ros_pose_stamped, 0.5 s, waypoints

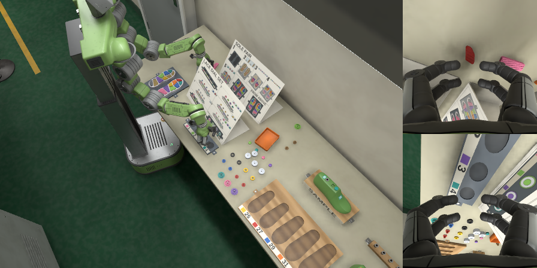R 370 -524 68, 14 -15 -98, 72 70 0, 37, tips 18 -26 131, 18 26 131, -18 26 131, -18 -26 130. L 515 -43 34, 13 -15 -98, 76 65 0, 30, tips 18 23 130, 18 -23 131, -18 -23 131, -18 23 131. Base. Camera 205 -1303 1593, 8 47 -88, 95 -30 -8
right_pose: {position: {x: 0.3701, y: -0.5238, z: 0.0682}, orientation: {x: 0.387, y: 0.916, z: -0.041, w: 0.093}}
right_gripper: {position: 0.0367}
right_thumb: {thumb_x: 0.0184, thumb_y: -0.0265, thumb_z: 0.1310}
right_index: {index_x: 0.0184, index_y: 0.0262, index_z: 0.1306}
right_middle: {middle_x: -0.0184, middle_y: 0.0260, middle_z: 0.1306}
right_ring: {ring_x: -0.0184, ring_y: -0.0260, ring_z: 0.1305}
left_pose: {position: {x: 0.5149, y: -0.0431, z: 0.0344}, orientation: {x: 0.414, y: 0.905, z: -0.042, w: 0.089}}
left_gripper: {position: 0.0302}
left_thumb: {thumb_x: 0.0184, thumb_y: 0.0228, thumb_z: 0.1302}
left_index: {index_x: 0.0184, index_y: -0.0234, index_z: 0.1308}
left_middle: {middle_x: -0.0184, middle_y: -0.0230, middle_z: 0.1307}
left_ring: {ring_x: -0.0184, ring_y: 0.0230, ring_z: 0.1307}
base: {forward: 0.0000, left: 0.0000, turn_left: 0.000}

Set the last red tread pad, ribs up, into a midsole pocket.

right_pose: {position: {x: 0.3704, y: -0.5240, z: 0.0676}, orientation: {x: 0.387, y: 0.916, z: -0.040, w: 0.093}}
right_gripper: {position: 0.0369}
right_thumb: {thumb_x: 0.0184, thumb_y: -0.0263, thumb_z: 0.1310}
right_index: {index_x: 0.0184, index_y: 0.0257, index_z: 0.1309}
right_middle: {middle_x: -0.0184, middle_y: 0.0257, middle_z: 0.1303}
right_ring: {ring_x: -0.0184, ring_y: -0.0256, ring_z: 0.1302}
left_pose: {position: {x: 0.5139, y: -0.0421, z: 0.0231}, orientation: {x: 0.404, y: 0.909, z: -0.041, w: 0.090}}
left_gripper: {position: 0.0210}
left_thumb: {thumb_x: 0.0184, thumb_y: 0.0178, thumb_z: 0.1312}
left_index: {index_x: 0.0184, index_y: -0.0184, index_z: 0.1308}
left_middle: {middle_x: -0.0184, middle_y: -0.0180, middle_z: 0.1307}
left_ring: {ring_x: -0.0184, ring_y: 0.0181, ring_z: 0.1307}
base: {forward: 0.0001, left: 0.0000, turn_left: 0.000}
